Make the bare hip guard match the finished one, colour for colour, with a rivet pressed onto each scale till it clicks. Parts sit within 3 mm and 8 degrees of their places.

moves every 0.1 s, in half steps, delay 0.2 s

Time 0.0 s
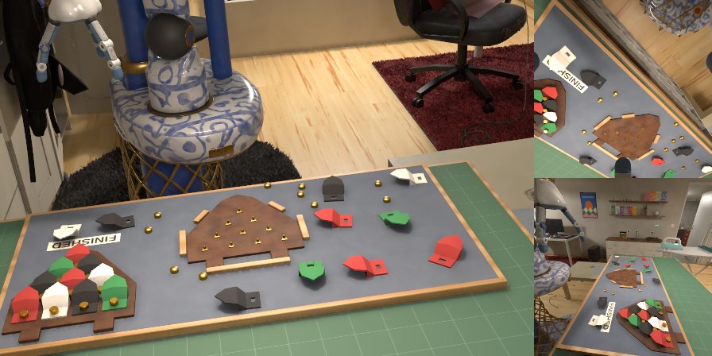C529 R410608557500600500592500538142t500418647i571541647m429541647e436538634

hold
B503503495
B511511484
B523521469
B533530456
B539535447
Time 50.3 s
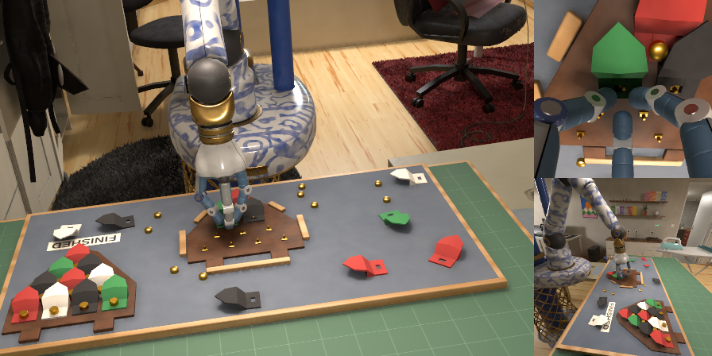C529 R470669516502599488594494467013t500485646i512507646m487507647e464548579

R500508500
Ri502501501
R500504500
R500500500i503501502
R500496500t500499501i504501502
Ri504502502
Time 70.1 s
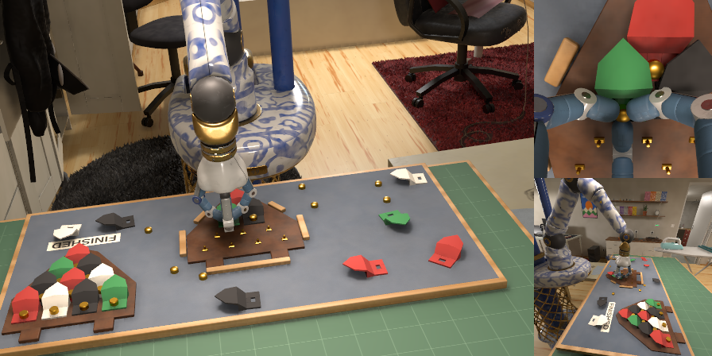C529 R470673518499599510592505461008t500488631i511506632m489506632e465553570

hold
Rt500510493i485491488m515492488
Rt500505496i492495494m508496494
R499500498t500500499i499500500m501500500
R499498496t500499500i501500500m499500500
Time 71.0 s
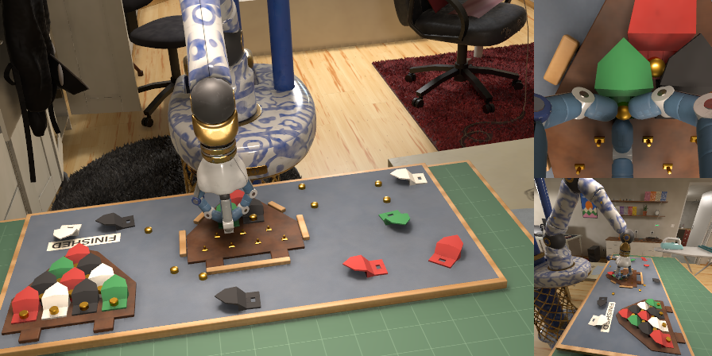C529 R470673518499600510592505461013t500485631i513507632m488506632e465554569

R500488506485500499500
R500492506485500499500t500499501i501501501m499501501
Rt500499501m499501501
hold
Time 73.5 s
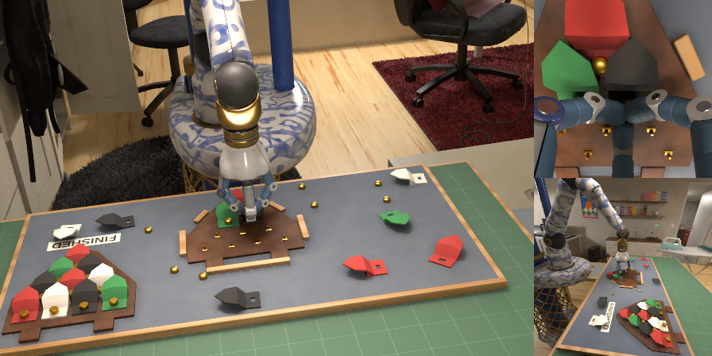C529 R481671520499600500592501460000t500495632i508505632m492505632e469550575

R500520500t500505497i492495494m508495494
R500520500i491495494m509495494
Rt500506497i491494494
R500506500t500507497i490494494m510494494
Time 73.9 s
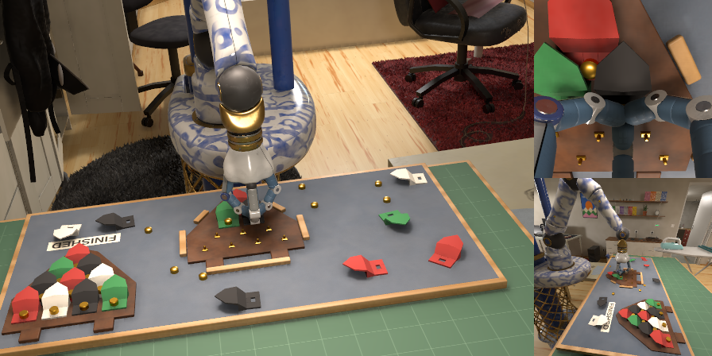C529 R482672520500600500592500460000t500495630i507504630m493504630e470550574

R500494500i489494493m511494493
R497484499t500508496i489493492
R493474498t500508495i488493491m512493491
R483460493t500509494i487492490m513493490
R475452488t500509493i487492489m514492489
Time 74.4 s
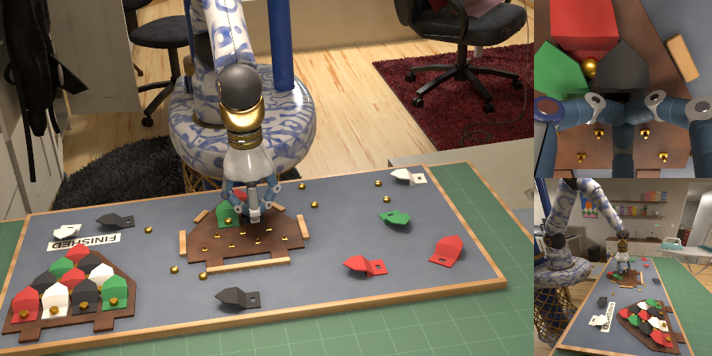C529 R482670519500600500592500460000t500495631i507504632m493504632e469549576

R475458488t500510493i486491488m514492488
R480472492t500511492i485491487m515492487
R490486497i485491486m516491486
hold
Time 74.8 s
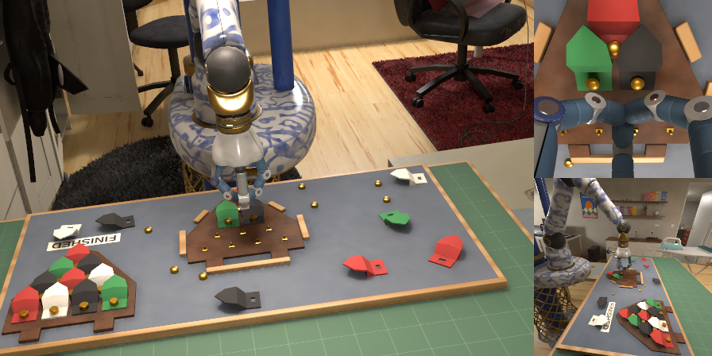C529 R477662517500600500592500460000t500495631i507504632m493504632e467547580

Rt500507494i490494491m511494491
R500500500t500503498i495497496m505498496
Rt500499500i499500499m501500499
Rm501501499
R501498497
hold
R500500500
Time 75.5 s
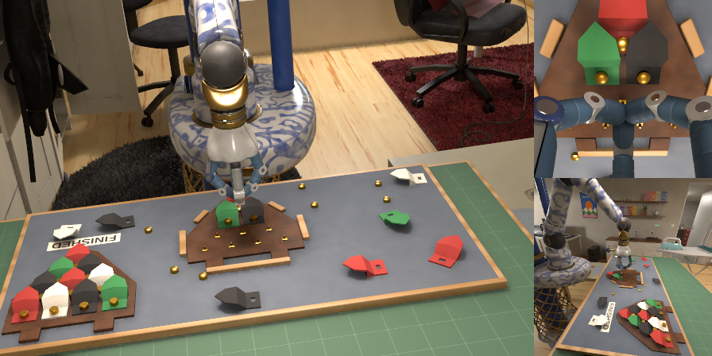C529 R476660517500600500592500460000t500494632i507505632m492505632e467547580

Rm502499499
hold
Rt500496504i502501503m498501503
Rt500479514i519511514m481511514
Rt500449518i543525518m457525518
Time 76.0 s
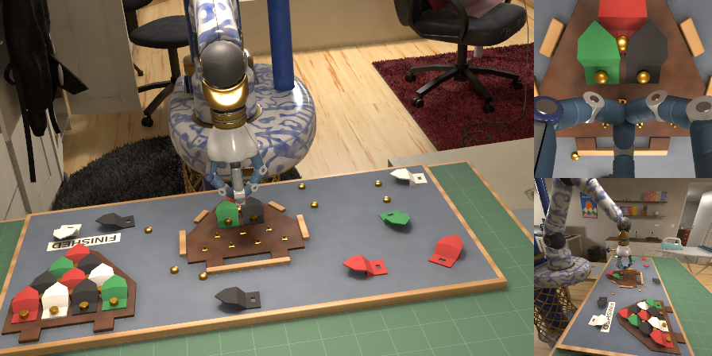C529 R476660517500600500592500460001t500493633i508505633m492505633e467547580

Rt500443513i550529513m446531512
Rt500452502i545525501m459523502
Rt500473496m476513495
Rt500484496i513507496m488506496
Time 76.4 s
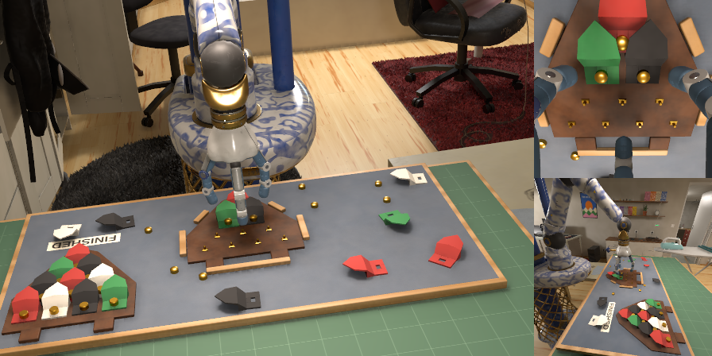C529 R476660517500600500592500460106t500440651i552531652m446532652e467547580

hold
Rt500497499i502501499
Rt500502499i500500499m500500499
R498500501t500508500i494497500m506497500
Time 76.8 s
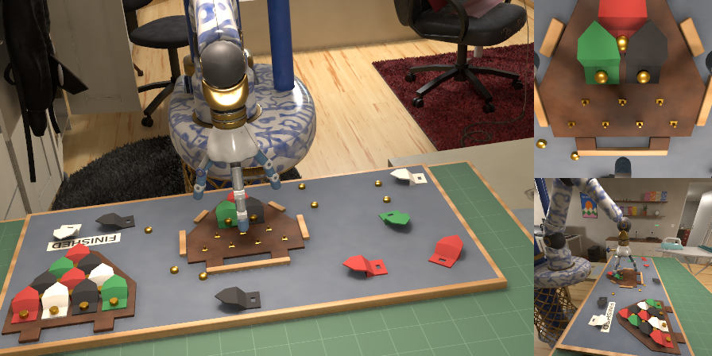C529 R476660517500600500592500460142t500418647i571541647m429541647e467547580

R494500500500502500500t500512500i490494500m510494500
R484500503500504500500t500511500i491494500m510494500
R476498504500506500500t500508499i492495499m509495499
R467498507501508497500t500505499i492495499m509495499
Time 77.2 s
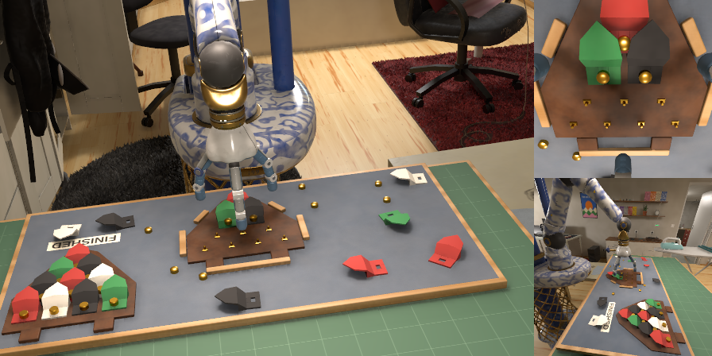C529 R475660517500600500591500460129t500428647i563536647m437536647e467547580

R456500509501508497500t500504500i491495500m510494500
R446500510501510497500t500505500i490494500m511494500
R439500513501512497500t500507500i490494500m511493500
R432500513501514497500t500508500i490494500m511494500
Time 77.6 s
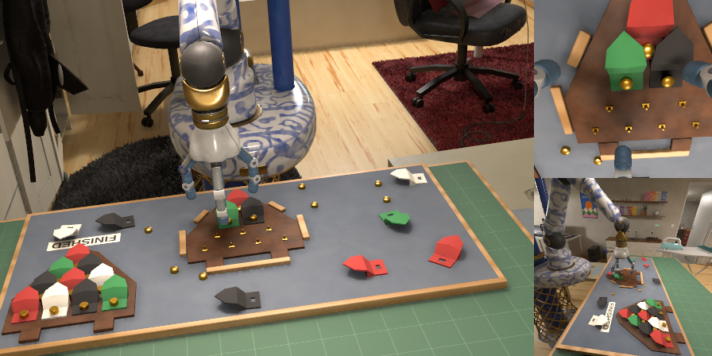C529 R468660518502600500589499455107t500436646i552530647m449530646e464546581

R431500513501514497500t500509500i490494500m511494500
R429502514501514496500t500508500i490494500m509495500
R427502515501516496500t500508500i496498500m504497500
R429502514503516497500t500508500i495498500m503498500
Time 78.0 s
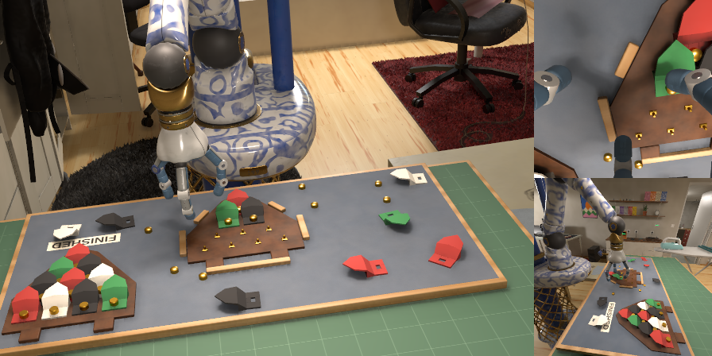C529 R452660521505600501583496445077t500447646i539522647m463522646e458546583

R429504514503514497500t500511500i497498500
R428506512501514497500t500505499i491495498m508495498
R429506514501514497500t500501500i499499500m501500500
R434508512501514497500t500503500
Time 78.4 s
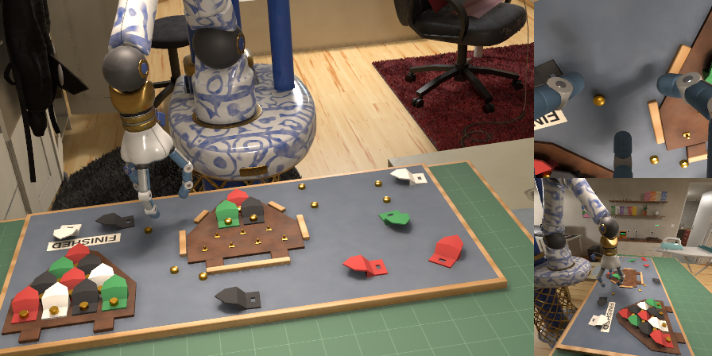C529 R437661524508600502577495436063t500458646i533519646m467519646e452547582

R443512511502512499500t500511498i489494497m511494497
R452512508502510499500t500500501i501501500m499501500
R464512506502508499500t500499501
R477514506t500497501m493504502
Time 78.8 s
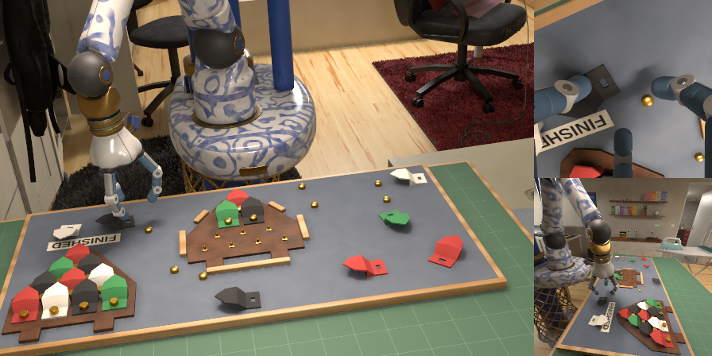C529 R425663526509600502571495430051t500464645i528516645m472516645e448549581

R488512502500502500500
R496508501
R498502501
hold
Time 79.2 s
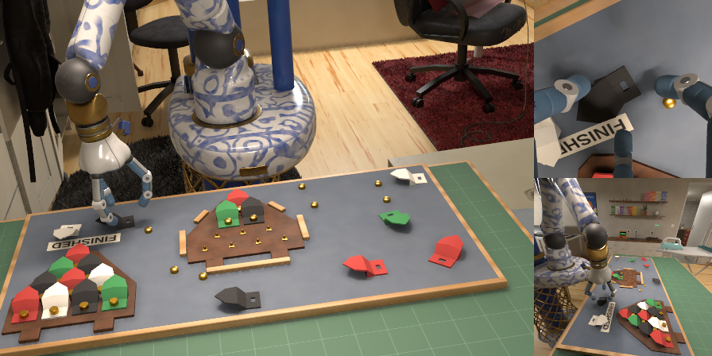C529 R421666527510599502569495428062t500461647i533519646m467520647e445550579

hold
R500516500t500501500i499499500m501499500
R500528500t500505500i496498500m504497500
R500526500
R500514500t500505500i496498500m504497500
